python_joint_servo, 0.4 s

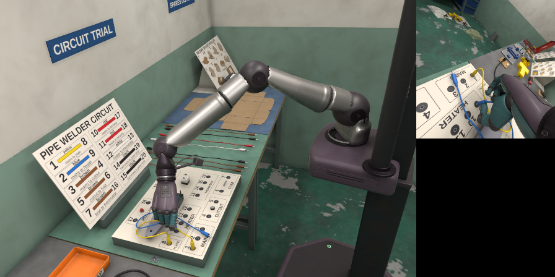R joints -35 66 14 56 30 55 -97, 455 502 854, 0 0 -100, -50 87 1, 12, tips 17 28 107, 17 66 108, 6 43 74, -10 40 66, -21 39 60. Torso joints 683. Base. Camera -59 1083 1591, 46 -73 -50, -86 -50 -7
arm.servo_j([-0.609, 1.154, 0.241, 0.978, 0.520, 0.964, -1.689])
arm.gripper.move(0.012)
arm.move_thumb(0.017, 0.028, 0.107)
arm.move_index(0.017, 0.066, 0.108)
arm.move_middle(0.006, 0.043, 0.074)
arm.move_ring(-0.010, 0.040, 0.066)
arm.move_little(-0.021, 0.039, 0.060)
torso.move(0.683)
base.move(0.000, 0.000, 0.000)

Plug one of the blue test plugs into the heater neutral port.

arm.servo_j([-0.608, 1.163, 0.240, 0.961, 0.517, 0.973, -1.687])
arm.gripper.move(0.004)
arm.move_thumb(0.017, 0.033, 0.107)
arm.move_index(0.017, 0.061, 0.108)
arm.move_middle(0.006, 0.044, 0.075)
